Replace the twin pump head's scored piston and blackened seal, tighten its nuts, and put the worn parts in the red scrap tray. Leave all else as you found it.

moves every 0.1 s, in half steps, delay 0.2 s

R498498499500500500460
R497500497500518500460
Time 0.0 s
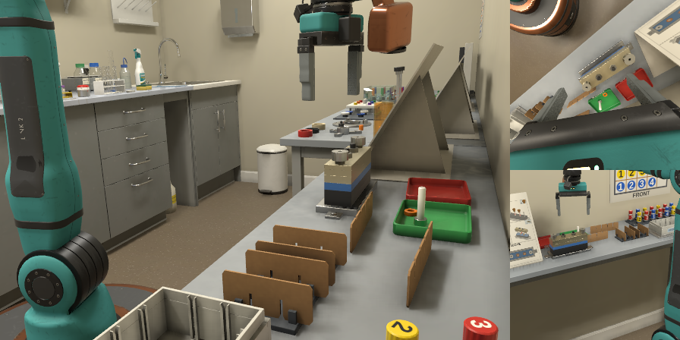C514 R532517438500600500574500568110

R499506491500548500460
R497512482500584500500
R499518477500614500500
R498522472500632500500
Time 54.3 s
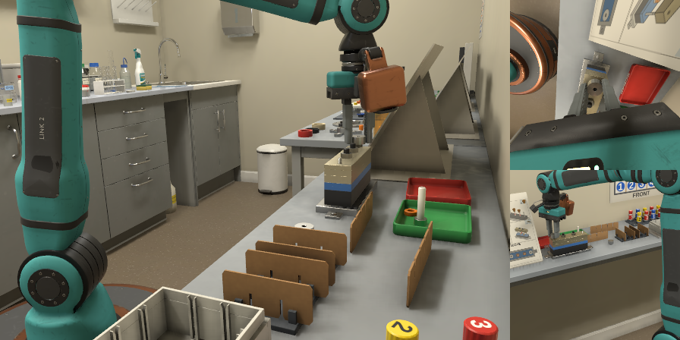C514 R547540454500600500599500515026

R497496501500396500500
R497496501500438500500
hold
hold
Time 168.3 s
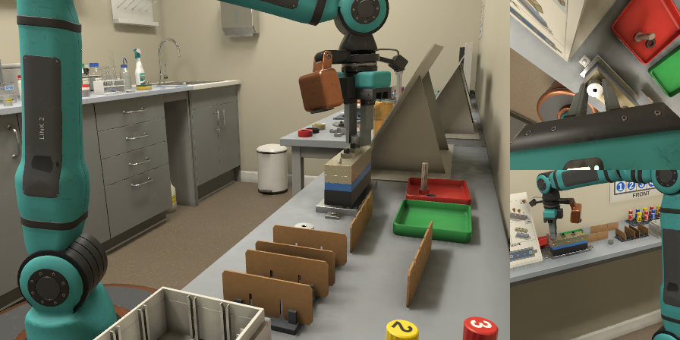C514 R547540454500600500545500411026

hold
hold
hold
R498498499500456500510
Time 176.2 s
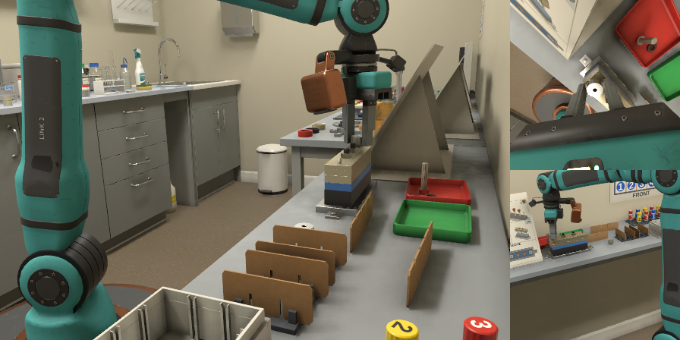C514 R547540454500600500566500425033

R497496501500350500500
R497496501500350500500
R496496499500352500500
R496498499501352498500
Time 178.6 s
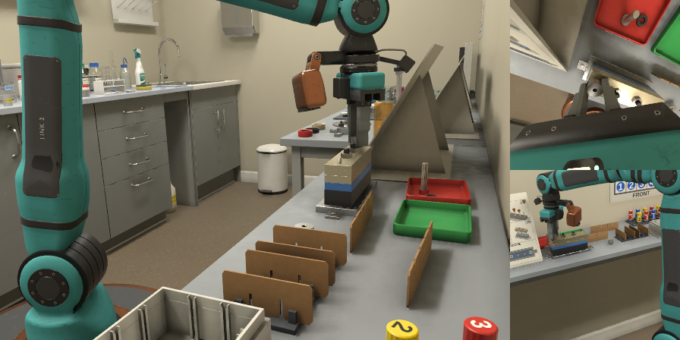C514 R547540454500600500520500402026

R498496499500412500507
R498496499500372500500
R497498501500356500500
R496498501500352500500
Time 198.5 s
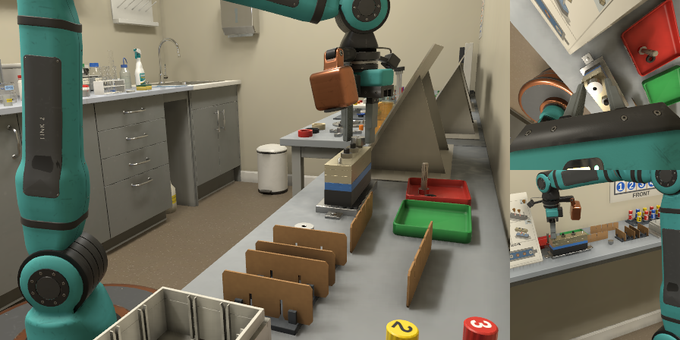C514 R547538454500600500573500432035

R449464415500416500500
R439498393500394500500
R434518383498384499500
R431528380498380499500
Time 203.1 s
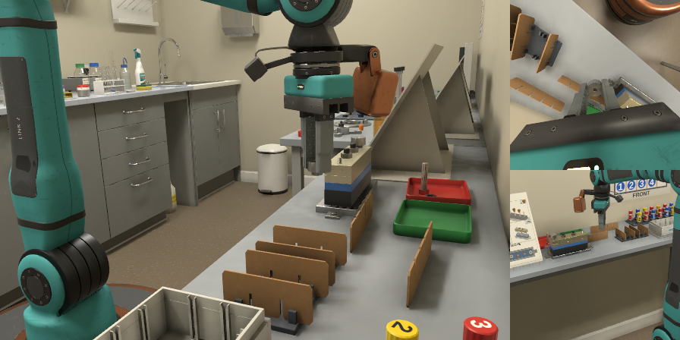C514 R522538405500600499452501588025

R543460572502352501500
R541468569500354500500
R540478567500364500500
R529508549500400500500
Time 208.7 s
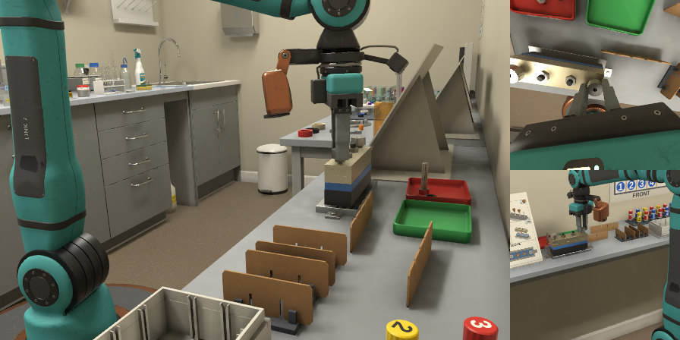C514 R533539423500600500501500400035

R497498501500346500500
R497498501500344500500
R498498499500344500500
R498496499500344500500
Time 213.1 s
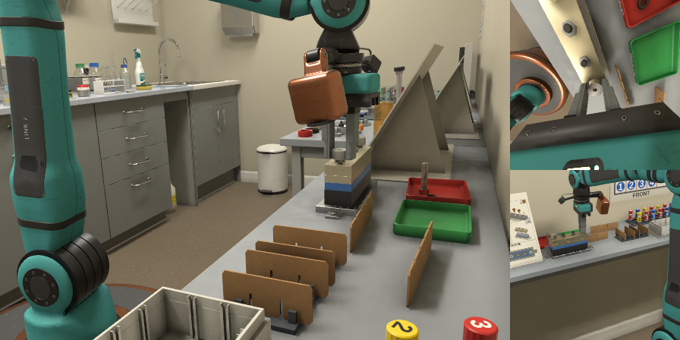C514 R533540424500600500577500436025

R498498499500610500500
R498498499500566500500
hold
hold
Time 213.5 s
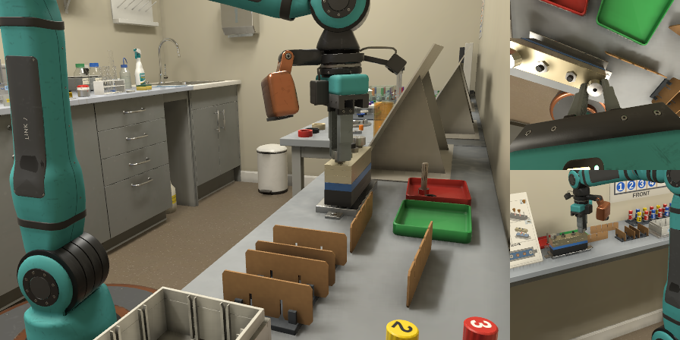C514 R533540423500600500509500400025

hold
hold
R498498499500454500510
R498498499500406500507
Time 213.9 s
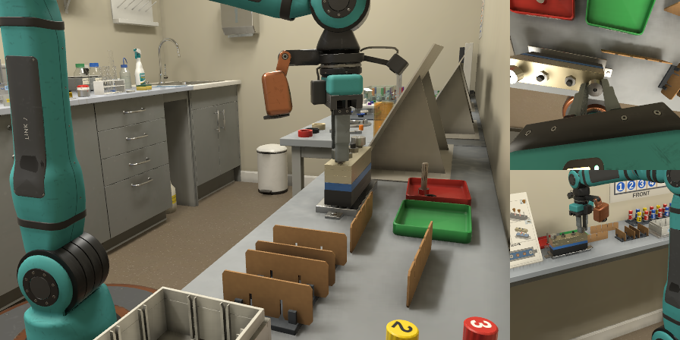C514 R533540423500600500497500400025

R498496499500366500500
R497496501500350500500
R497496501500346500500
R497498501500344500500
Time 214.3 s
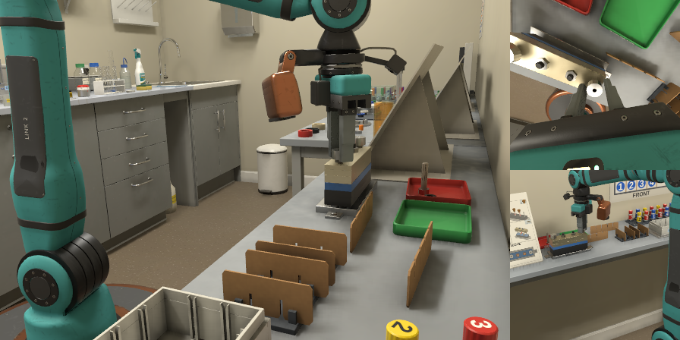C514 R533540423500600500533500405032

R497498501498344499500
R498498499499344497500
R498496499501344498500
R496496499500344500500
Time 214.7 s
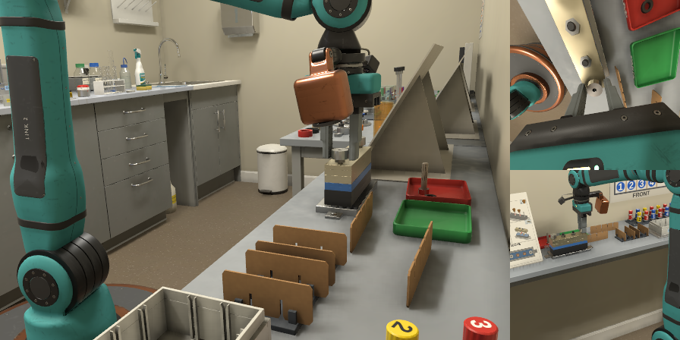C514 R533540423500600500591500460032

R496498499500344500500
R496498501500344500500
R497498501500342500500
R497496501501342498500
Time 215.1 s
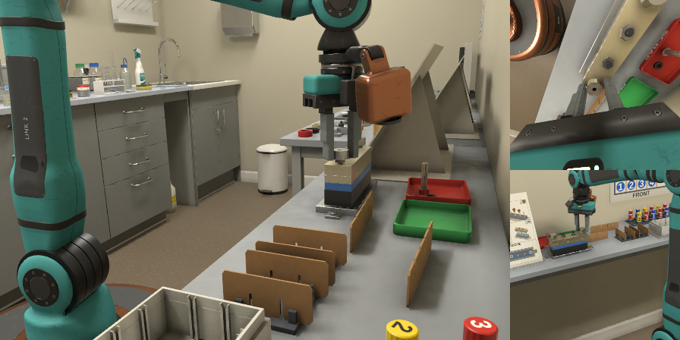C514 R533540423500600500591500540032

R498496499501342498500
R498498499501344498500
R498498499500344500500
R497498501500344500500
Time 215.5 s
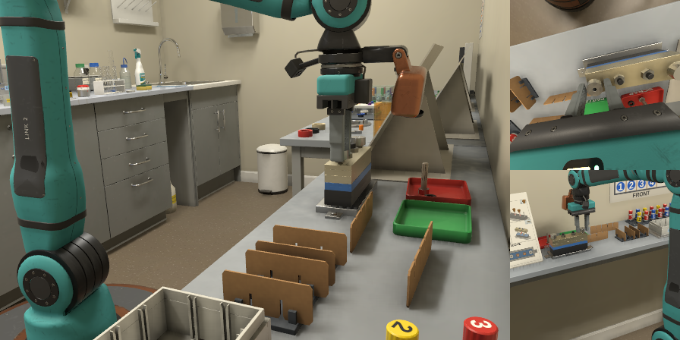C514 R533540423500600500531500595032

R497498501500344500500
R497496501500344500500
R498496499500344500500
R498496499500344500500
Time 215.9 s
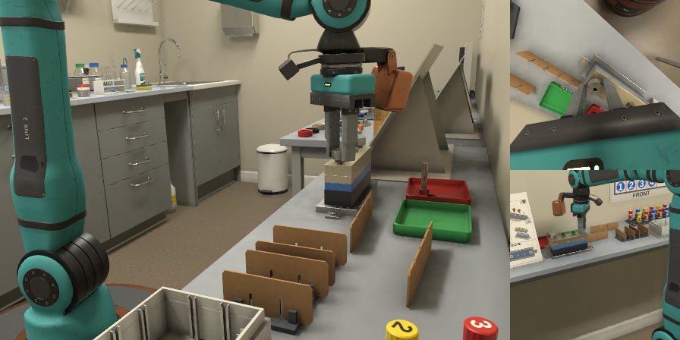C514 R533540423500600500451500587032

R498498499500344500500
R496498499500358500488
R496498499500436500500
R498498499500526500500
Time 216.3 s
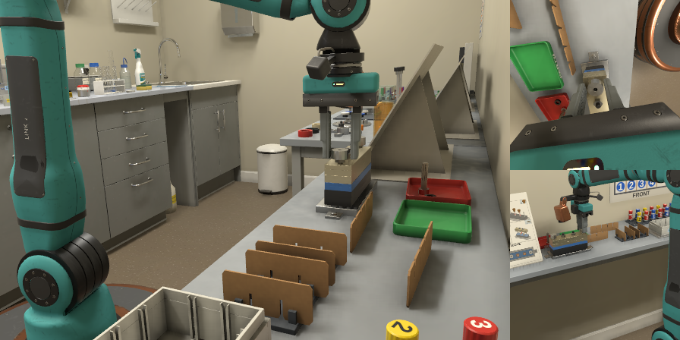C514 R533540423500600500402500522032

R498498499500602500500
R498498499500640500494
R498498499500654500500
R498498499500656500500
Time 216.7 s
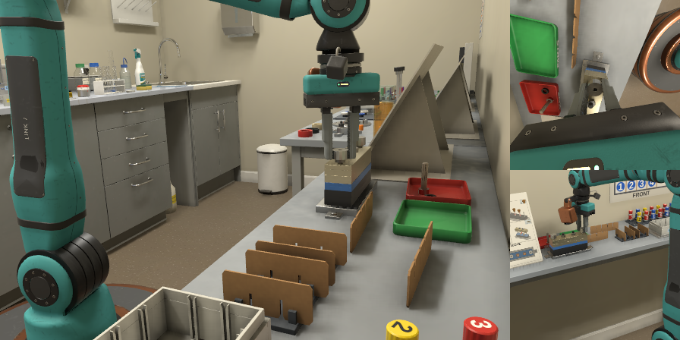C514 R533540424500600500400500509026

R498498499500656500500
R498498499500656500500
R498498499500656500500
R498498499501656498500
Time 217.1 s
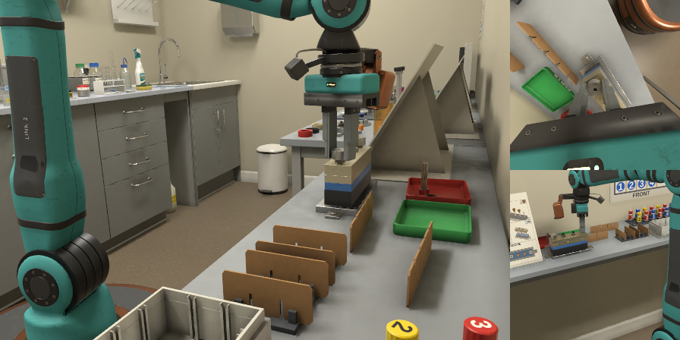C514 R533540423500600500439500579026

R498498499501656498500
R498498499500656500500
R498498499500658500500
R498498499500658500500
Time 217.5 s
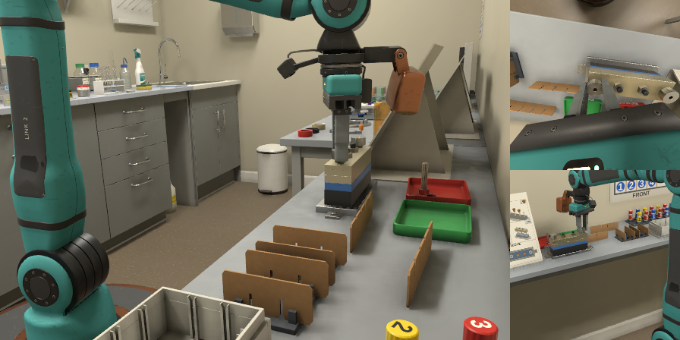C514 R533540423500600500517500599026

R498498499498658499500
R498498499498656499500
R498498499498656499500
R498498499500656500500
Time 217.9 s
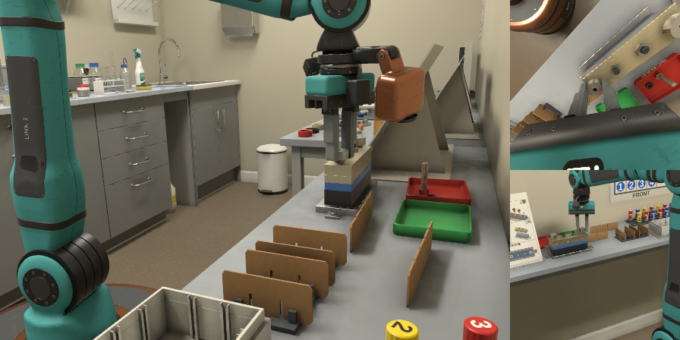C514 R533540423500600501585500553026

R498498499500656500500
R498498499500656500500
R498498499500656500500
R498498499500658500500
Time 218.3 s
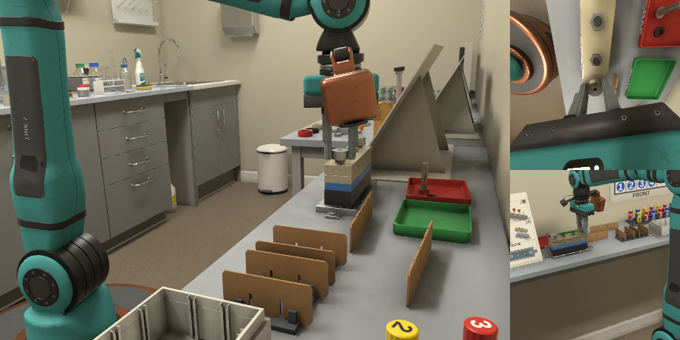C514 R533540423500600500596500473026

R500498500500658500500
R500498500500650500500
R500498500500610500500
R500498500500564500500
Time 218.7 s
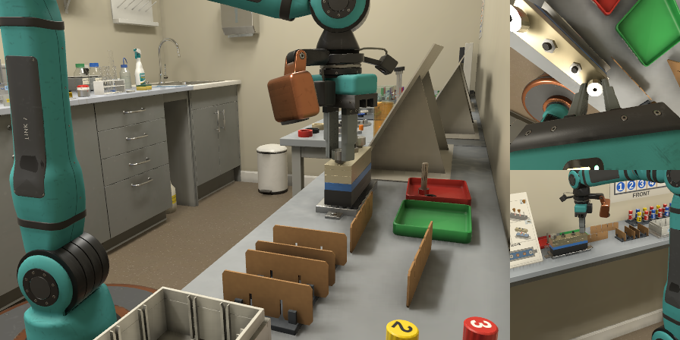C514 R533540423500600500545500411026

hold
hold
hold
hold
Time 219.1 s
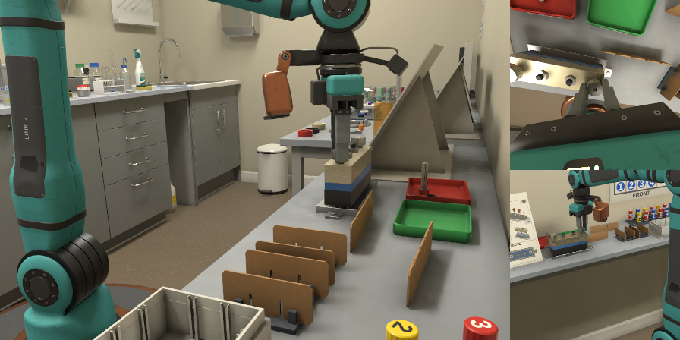C514 R533540423500600500499500400026

R497498501500500500500
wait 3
R498498499501456498510
R500498500501410498507
R498498499500370500500
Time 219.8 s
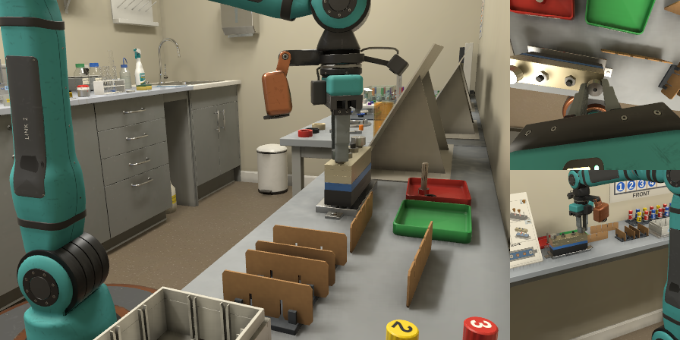C514 R533540423500600500497500400026

R498496499500352500500
R498496499498348499500
R498496499500344500500
R497498501500344500500
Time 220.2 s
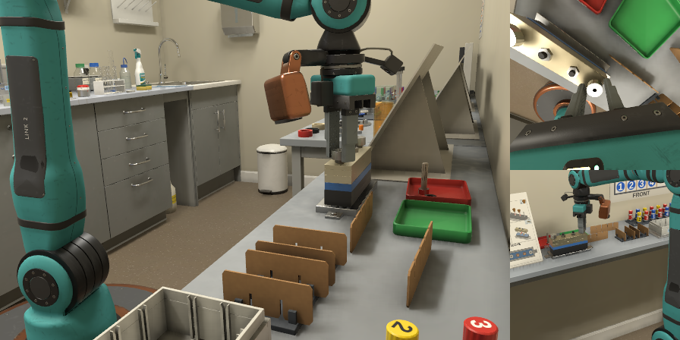C514 R533540423500600500549500413033

R497498501500344500500
R497498501501344498500
R496496501501344498500
R496496499501344498500
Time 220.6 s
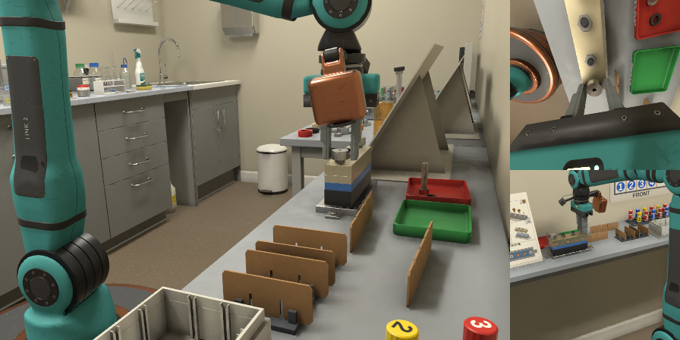C514 R533540423500600500597501477033

R496496499498344499500
R498498499498344499500
R497498501500342500500
R497498501500342500500
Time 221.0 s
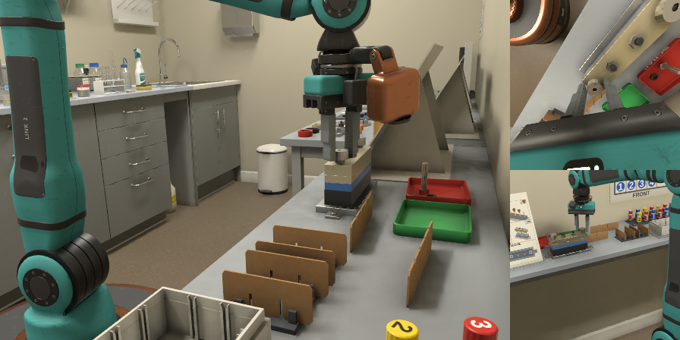C514 R533540423500600500582500557033

R498498499500342500500
R498498499501344498500
R498498499500344500500
R498496499500344500500
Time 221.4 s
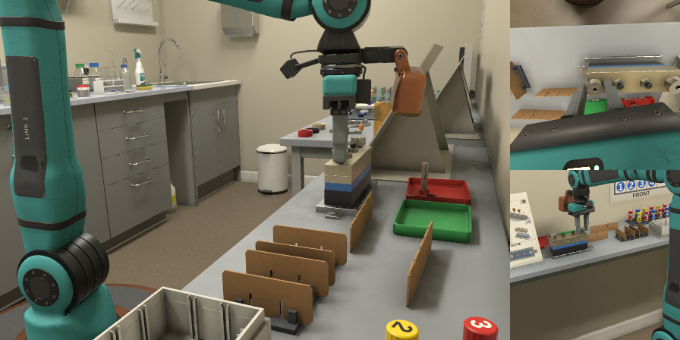C514 R533540423500600499513501599033

R497496501500344500500
R497496501500344500500
R496498501500344500500
R496498499500344500500
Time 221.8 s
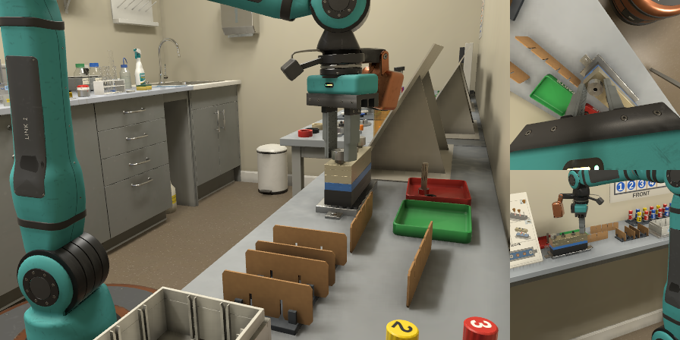C514 R533540423500600499435501576033

R498498499499354502488
R498498499499426502500
R498498499500518500500
R498498499502596501500
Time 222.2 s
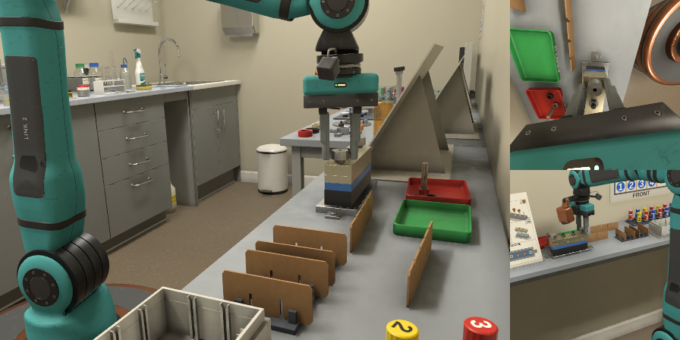C514 R533540423501600500400501504031

R498498499502638501500
R498498499500652500494
R498498499500656500500
R498498499500656500500
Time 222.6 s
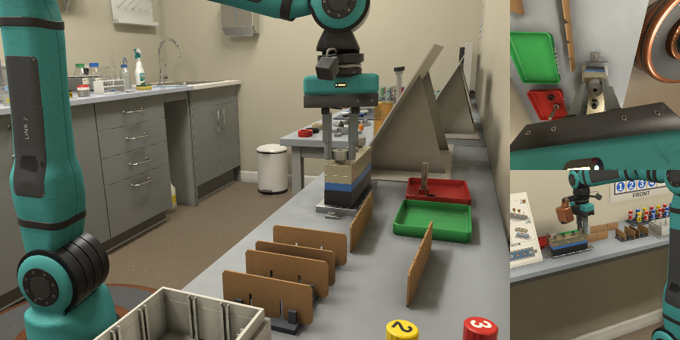C514 R533540423500600500404500527025

R498498499500656500500
R498498499500656500500
R498498499500658500500
R498498499500658500500
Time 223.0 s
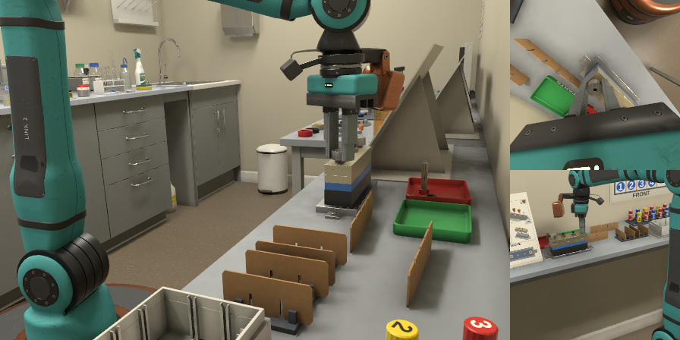C514 R533540423500600500454500589025

R498498499500658500500
R498498499498656499500
R498498499498656499500
R498498499498656499500
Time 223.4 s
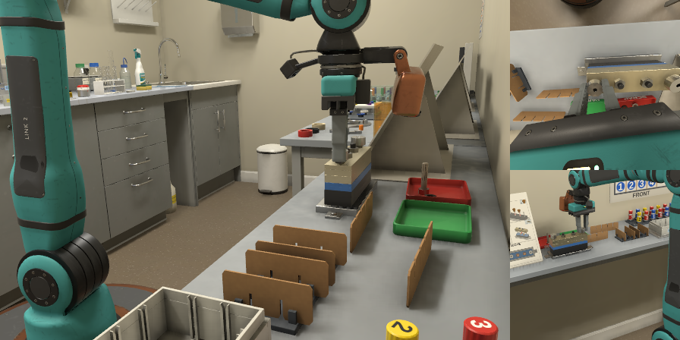C514 R533540423500600500535500593025

R498498499500658500500
R498498499500658500500
R498498499500658500500
R498498499500656500500
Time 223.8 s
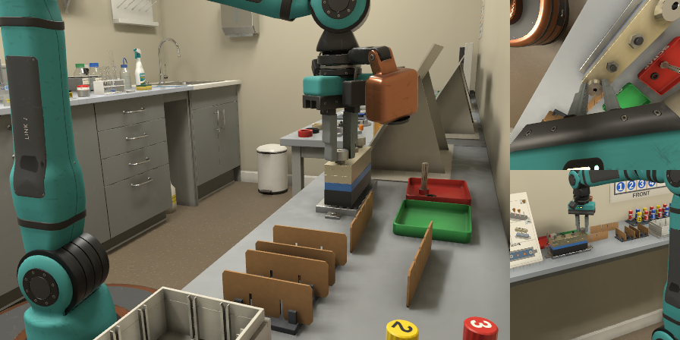C514 R533540424500600500593500537025

R498498499500656500500
R498498499500656500500
R498498499500658500500
R498498499500658500500
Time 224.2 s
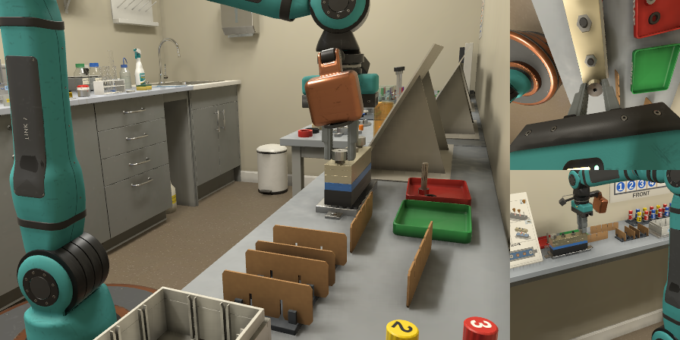C514 R533540424500600500590500456025

R498498499500652500500
R498498499500614500500
R498498499500570500500
hold
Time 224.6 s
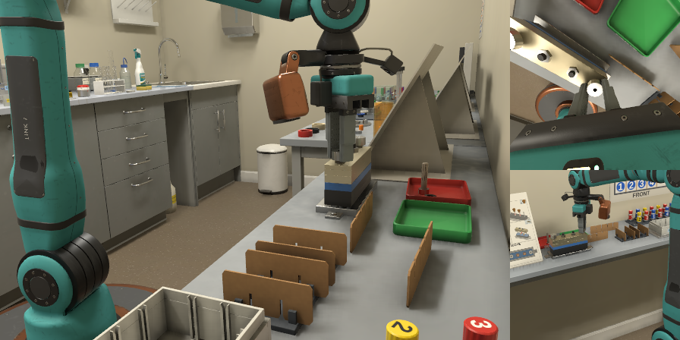C514 R533540423500600500527500404025

hold
hold
hold
R498498499500452500510
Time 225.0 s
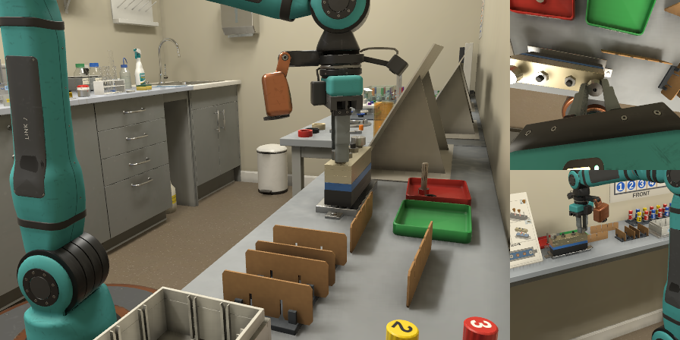C514 R533540423500600500497500400025

R498498499500406500507
R497496501500366500500
R497496501500350500500
R497496501500346500500
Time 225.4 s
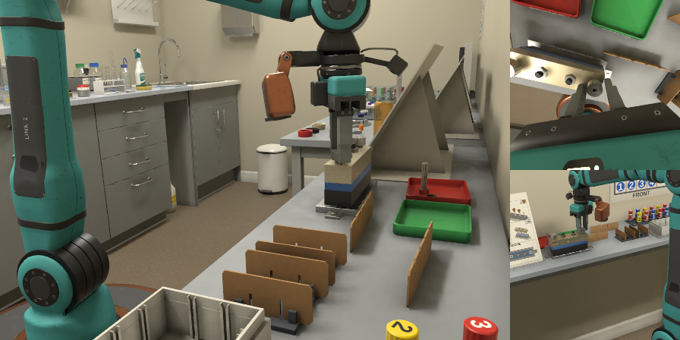C514 R533540423500600500514500401032

R497498501500344500500
R496498501500344500500
R496498501500344500500
R496496499498344499500
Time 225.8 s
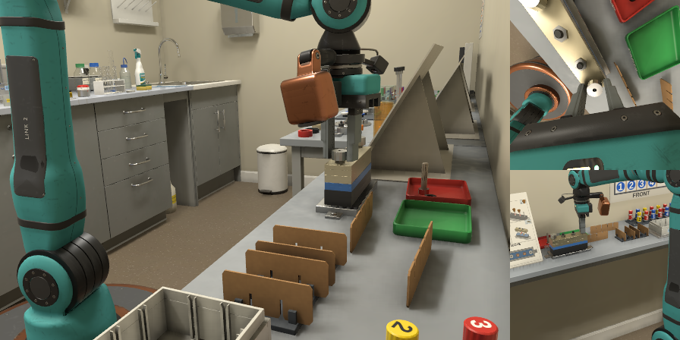C514 R533540423500600500581500442032

R498496499499344497500
R498496499501344498500
R497498501500344500500
R497498501500342500500
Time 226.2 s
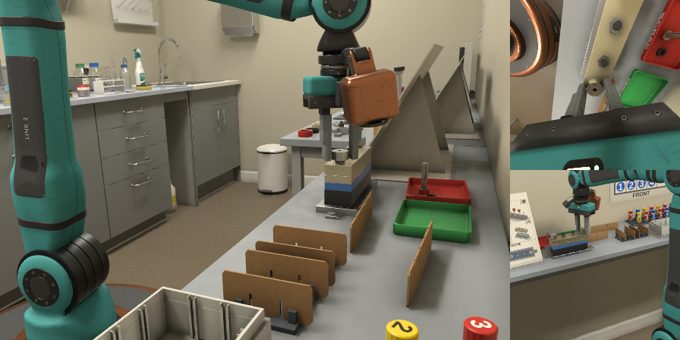C514 R533540423500600500598500521032

R497498501500342500500
R498498499500342500500
R496498499500344500500
R498498499500344500500
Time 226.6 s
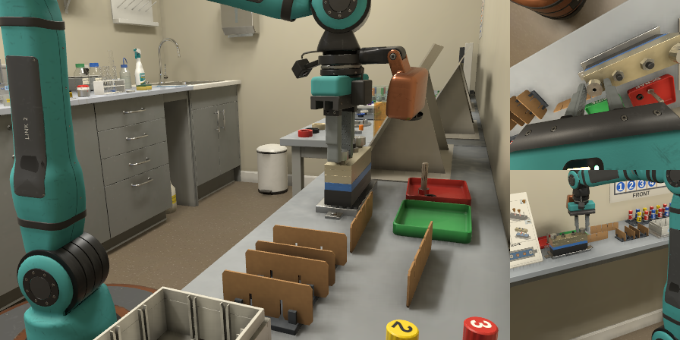C514 R533540424500600500550500587032

R496496499500344500500
R498496499500344500500
R498496499502344501500
R497498501502344501500
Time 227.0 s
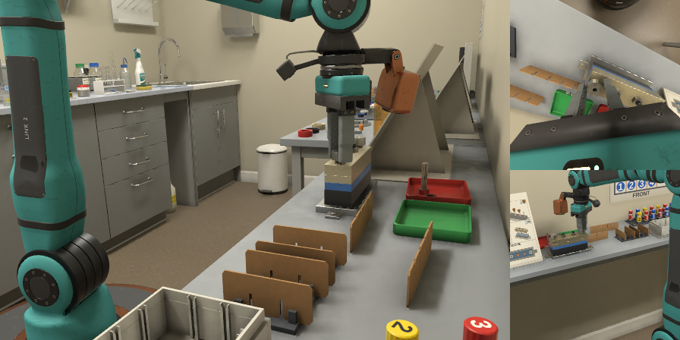C514 R533540423500600499470501595032

R497498501502344501500
R497498501500344500500
R498496499500358500488
R498498499500436500500
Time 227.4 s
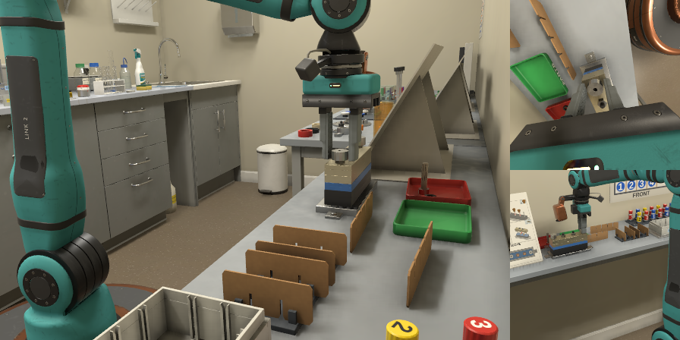C514 R533540424500600500409500542032

R498498499500526500500
R498498499500602500500
R498498499500640500500
R498498499500654500494
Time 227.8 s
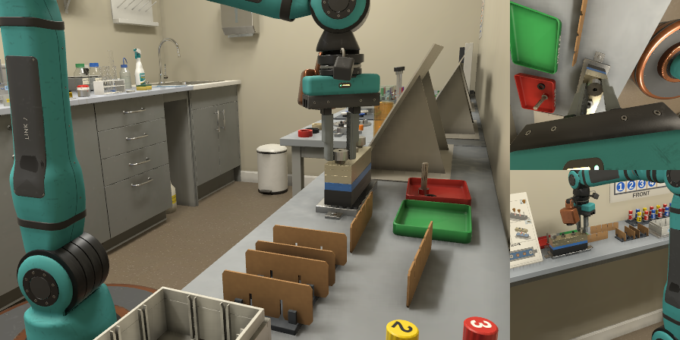C514 R533540424500600500400500494025

R498498499500656500500
R498498499500656500500
R498498499500656500500
R498498499500656500500
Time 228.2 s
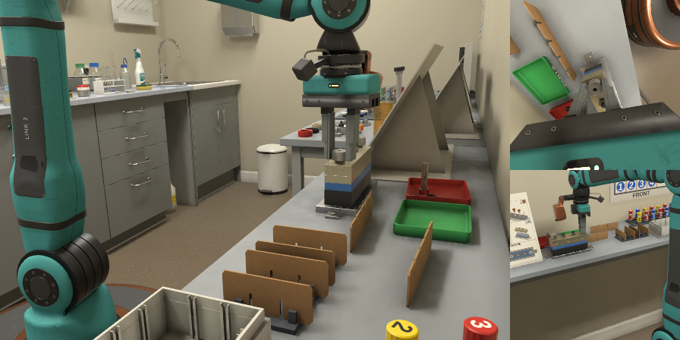C514 R533540424500600500424500565025

R498498499500656500500
R497498501501656498500
R497498501501656498500
R497498501500658500500
